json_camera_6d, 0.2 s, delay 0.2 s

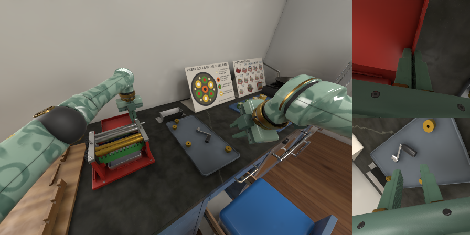R 204 45 405, -13 36 92, 8 93 -36, 26. L -221 11 612, 0 83 56, 87 -28 41, 3. Base. Head -1 34. Camera 1349, 0 -82 -57
{"right": {"position": [0.204, 0.045, 0.405], "rotation": [0.988, -0.033, 0.148, 0.084, 0.931, -0.355], "gripper": 0.026}, "left": {"position": [-0.221, 0.011, 0.612], "rotation": [-0.495, -0.489, 0.719, 0.869, -0.281, 0.407], "gripper": 0.003}, "base": [0.000, 0.000, 0.000], "head": [-0.011, 0.600]}

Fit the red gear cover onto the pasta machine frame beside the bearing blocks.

{"right": {"position": [0.204, 0.045, 0.405], "rotation": [0.988, -0.033, 0.148, 0.085, 0.931, -0.356], "gripper": 0.026}, "left": {"position": [-0.221, 0.002, 0.606], "rotation": [-0.494, -0.490, 0.718, 0.870, -0.273, 0.411], "gripper": 0.000}, "base": [0.000, 0.000, 0.000], "head": [-0.011, 0.600]}
